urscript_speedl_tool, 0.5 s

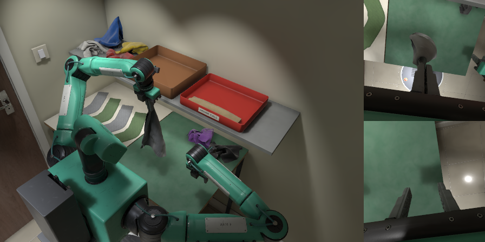R 119 1029 787, 15 97 21, 80 1 -61, 50. L -114 751 948, 10 98 14, 80 0 -60, 2. Base. Camera 1960, 2 66 75, 100 -3 0

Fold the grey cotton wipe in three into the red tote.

speedl(in_tool([0.000, 0.000, 0.000, 0.00, 0.00, 0.00]), a=5) # right
rq_move(140) # right
speedl(in_tool([0.000, 0.000, 0.000, 0.00, 0.00, 0.00]), a=5) # left
rq_move(255) # left
set_base([0.000, 0.000, 0.000])
